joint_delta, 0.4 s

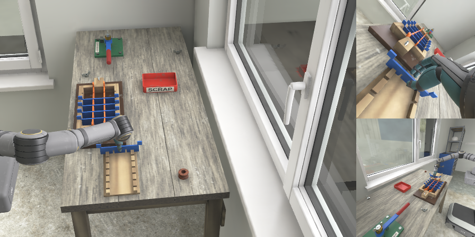R joints 36 79 69 82 -34 48 -69, 520 172 41, 0 9 -100, 1 100 9, 18, tips 13 24 105, 20 54 105, 6 55 105. Torso joints 531. Base. Camera 536 -1157 1151, 12 79 -60, 99 -14 1

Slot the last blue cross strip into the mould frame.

R498508494497497494495499t500500500i500500500m500500500 B500500500
